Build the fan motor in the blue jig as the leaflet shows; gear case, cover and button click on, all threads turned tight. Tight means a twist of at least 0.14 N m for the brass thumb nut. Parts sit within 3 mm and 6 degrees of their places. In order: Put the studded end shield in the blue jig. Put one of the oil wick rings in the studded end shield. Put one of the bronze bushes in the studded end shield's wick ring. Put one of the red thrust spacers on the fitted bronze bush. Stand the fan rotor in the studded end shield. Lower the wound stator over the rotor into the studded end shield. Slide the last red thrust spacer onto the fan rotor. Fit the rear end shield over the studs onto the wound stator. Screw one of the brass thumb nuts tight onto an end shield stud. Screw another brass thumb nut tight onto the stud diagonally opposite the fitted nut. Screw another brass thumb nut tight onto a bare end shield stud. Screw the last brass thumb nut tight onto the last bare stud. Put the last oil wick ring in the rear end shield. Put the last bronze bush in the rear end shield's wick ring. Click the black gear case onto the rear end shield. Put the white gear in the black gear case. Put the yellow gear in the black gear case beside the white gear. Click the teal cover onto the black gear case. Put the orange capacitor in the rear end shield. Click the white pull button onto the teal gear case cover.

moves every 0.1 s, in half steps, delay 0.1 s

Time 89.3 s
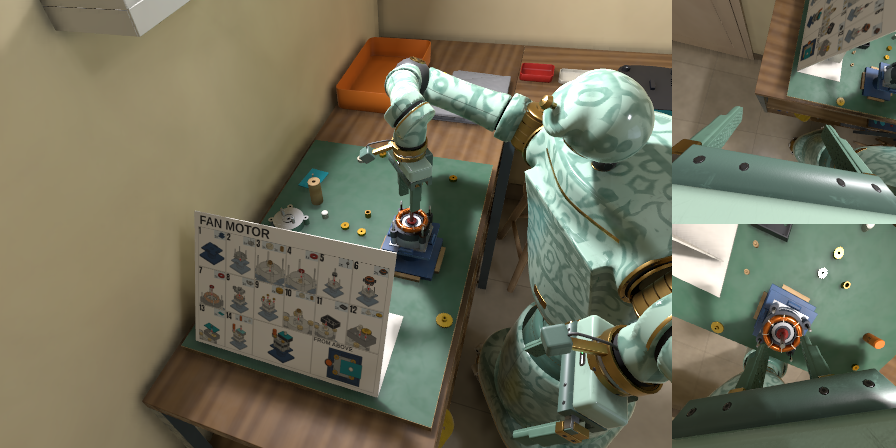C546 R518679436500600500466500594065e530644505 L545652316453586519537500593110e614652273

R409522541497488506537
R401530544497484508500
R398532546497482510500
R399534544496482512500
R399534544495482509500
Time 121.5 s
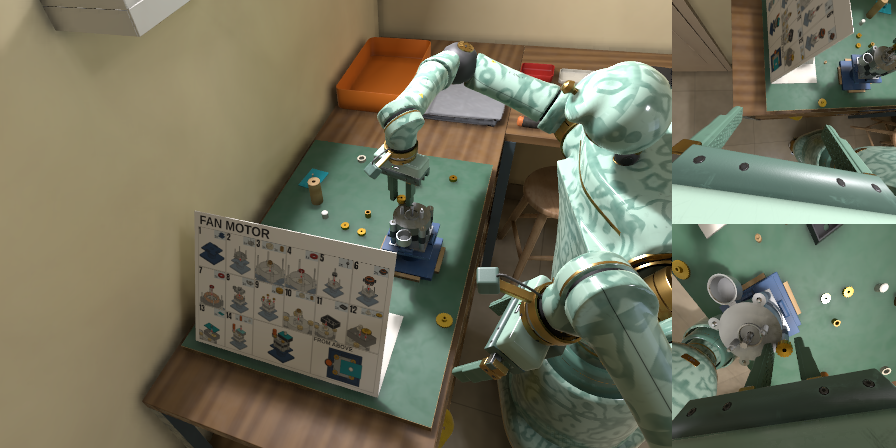C546 R518687445500600501407500537029e557637506 L534652335459586530559500581110e591652276

R502500500500376500500
R502498500500378500500
R502498500500376500500
R502498500500376498500
R500500500500376498500
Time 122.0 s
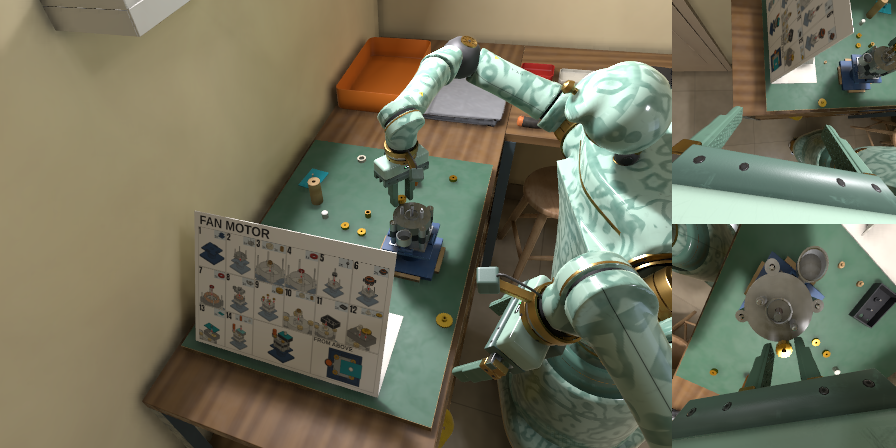C546 R518687445500600500425500434029e558634506 L534652335459586530559500581110e591652276

R500500500500376500500
R502498500500386500500
R502498500500426500500
hold
R500500500500496500500
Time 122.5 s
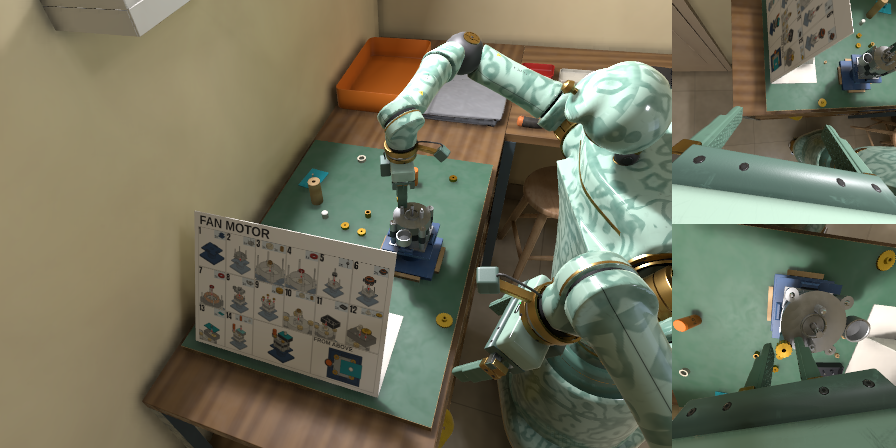C546 R518687445500600501504501400029e559632505 L534652335459586530559500581110e591652276

hold
R502498500500504500471
R502500500500520500500
R502500500500542500500
R502500500500576500500e493516503
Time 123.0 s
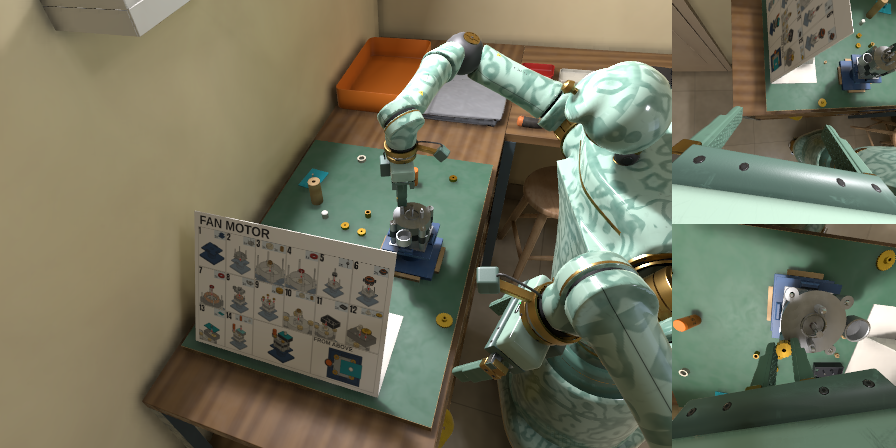C546 R518687445500600500495501400019e559632505 L534652335459586530559500581110e591652276

R502500500500606500500
R502500500500620500500
R502500500500624500500
R502500500500624500500
R502500500500624500500
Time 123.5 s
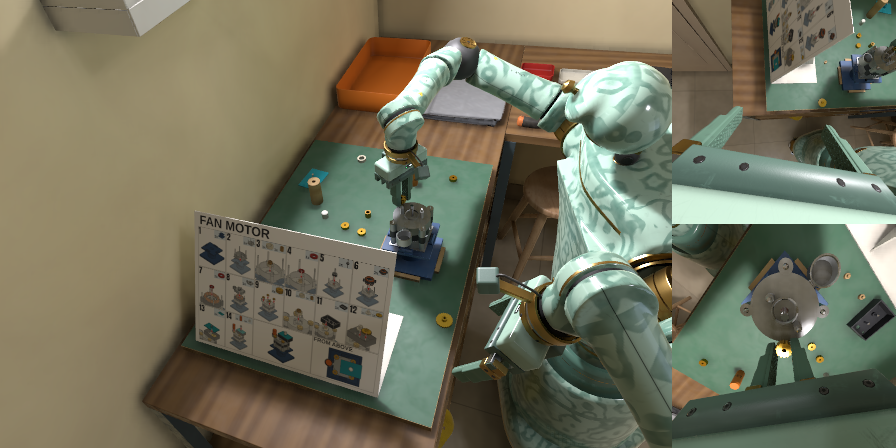C546 R518687445500600500409500458019e558636506 L534652335459586530559500581110e591652276

R502500500500624500500
R502500500500624500500
R502500500502622500500
R502500500502622500500
R502500500502624500500
